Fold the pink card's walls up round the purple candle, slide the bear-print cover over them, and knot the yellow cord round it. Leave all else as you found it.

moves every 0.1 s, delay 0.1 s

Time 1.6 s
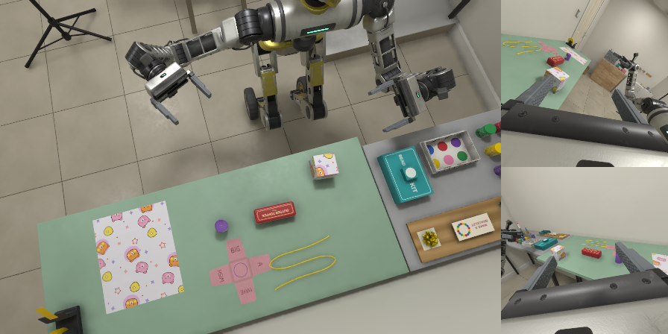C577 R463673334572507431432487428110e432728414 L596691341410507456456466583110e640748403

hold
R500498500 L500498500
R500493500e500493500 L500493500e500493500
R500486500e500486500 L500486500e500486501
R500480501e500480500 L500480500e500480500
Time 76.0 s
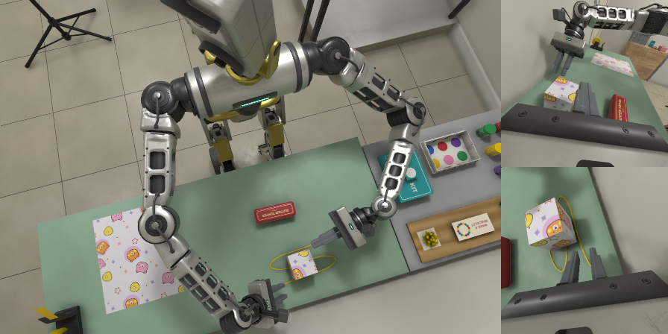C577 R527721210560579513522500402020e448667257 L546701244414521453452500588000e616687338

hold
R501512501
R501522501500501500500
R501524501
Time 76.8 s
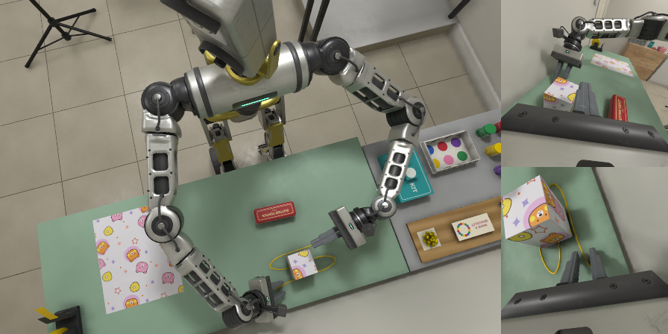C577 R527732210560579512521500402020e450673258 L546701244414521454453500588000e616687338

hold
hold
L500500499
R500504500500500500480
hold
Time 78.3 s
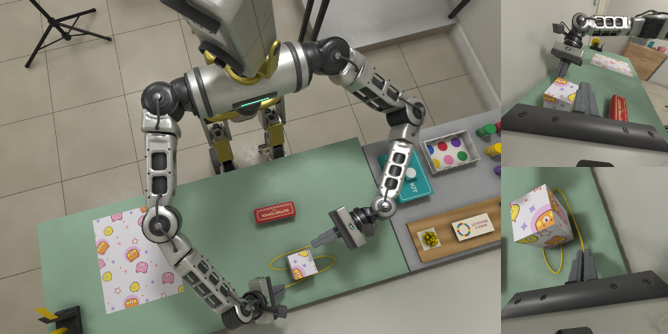C577 R527727210560579512521499402002e448670258 L545701244414521454453500588000e616687338

hold
hold
hold
R502486501501500497500
R504470503501500495500
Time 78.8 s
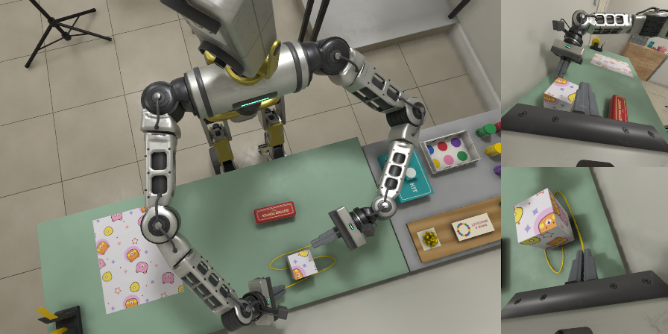C577 R527726210560579512521500402002e448668257 L546701244414521454453500588000e616687338

R509456506502499492500
R515450509502499490500
R520449511502499489500
R524451515502499489500 L500500501
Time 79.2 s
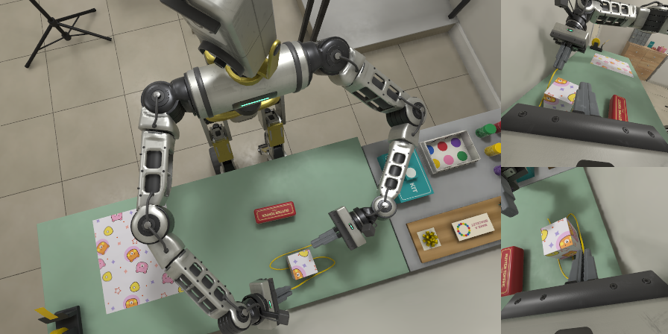C577 R532707213570570515521499402002e444662257 L546701244414521454453500588000e615687338

R529454518503499489500 L499500503
R531456521503499489500 L498500502
R528455522503499488500 L491501492500500501500
R522453523503499488500 L483501482499500502500
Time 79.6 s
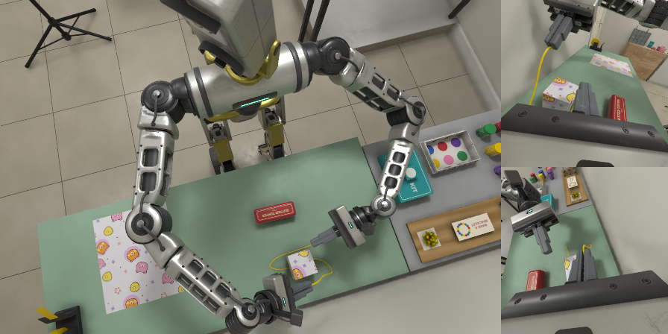C577 R543689220579559518523500403002e444659257 L545701245414521454453500588000e616687339

R515455526503500488500e487489502 L479501477
R508461532502500489500 L481500479499500501500
R496479540501500493500 L489500487499500501500
R485498546
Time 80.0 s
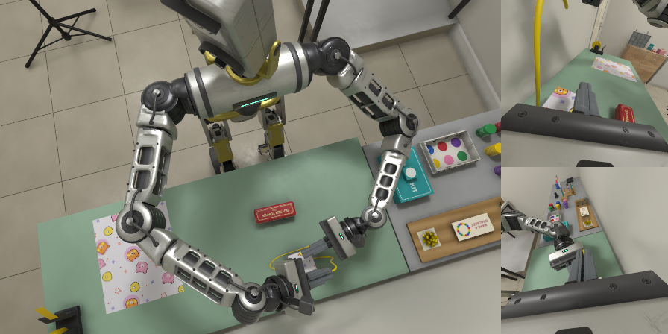C577 R550671232587544520523500403002e440655257 L538701236413518454453500588000e610690330

R479514547 L500500500
R478524544
R479533538
R482540531
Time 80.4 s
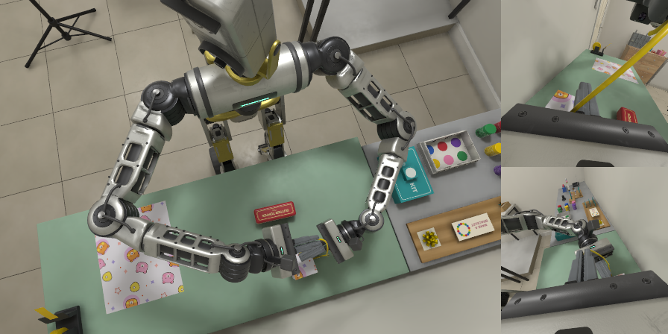C577 R542674251589542520522499403002e424655260 L537701235413517453453500588000e609690329

R485547521
R489551511e489521505
R495551496
R501546481
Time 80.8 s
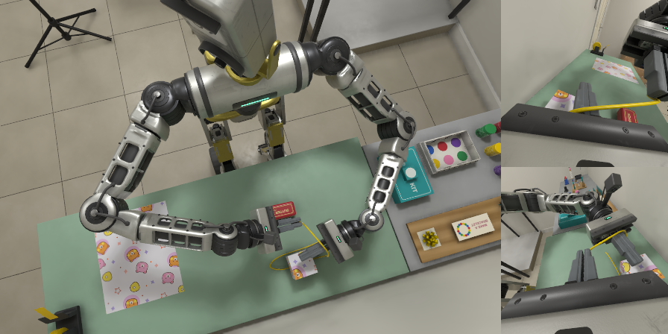C577 R535693260588542520523500403002e416663263 L537701235413517453453500588000e609690329

R506536465
R510525455
R515513451
R519502451
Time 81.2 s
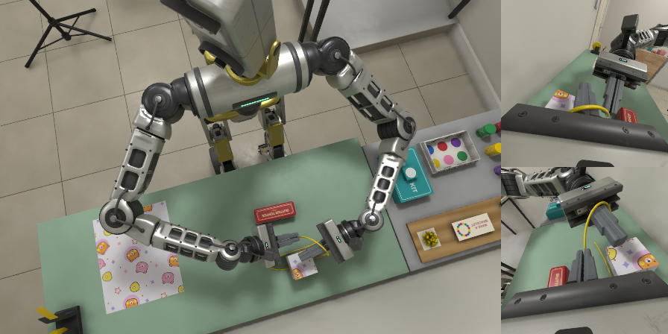C577 R538710245588542521523500403002e426677262 L537702235413517453453500588000e609690329

R522489457500501501500 L502501501
R525480468499501503500 L508503503501500498500
R534484488498501507500 L522510511504501493500
R543496506497501511500 L537519517507501489514e518481516
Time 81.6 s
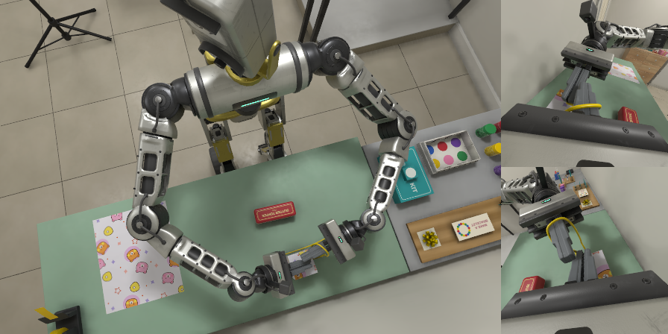C577 R546707230587544522524500403002e439676259 L539702235414518453452501588000e610690329

R543509514496502514500 L545524518508500487500
R539512514495502515500 L540530518508501486500
R529515511495502517500 L530536516508501485500
R521517509495502517500 L522540514508500485500
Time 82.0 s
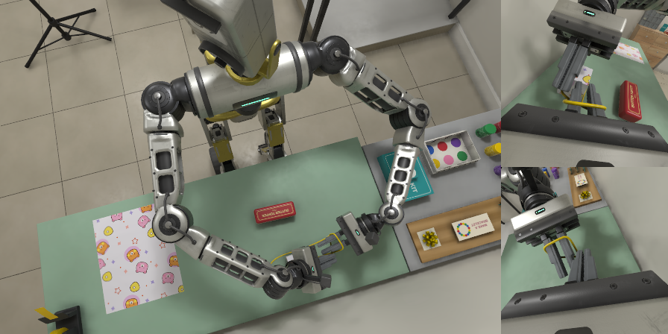C577 R564708236577560520524501403002e458667258 L555711242418538456453500588011e616683336

R514515506495501515500 L515538512508500487500
R510511503496501511500 L510531509507500490500
R505503499497501506500 L506521506
hold
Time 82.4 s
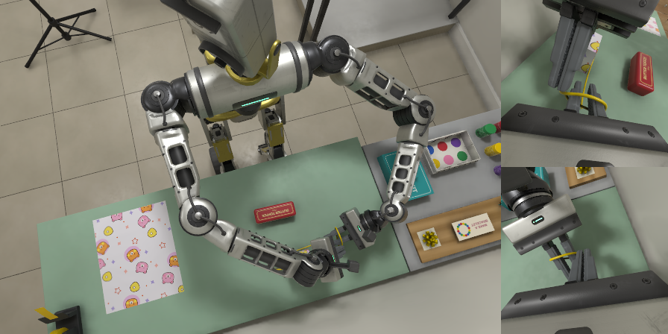C577 R572715241562577516524501403002e472662262 L562724246427555460453501588014e617681337

hold
hold
R500504499 L501507503501499500500
R501510499 L501511504501498500500
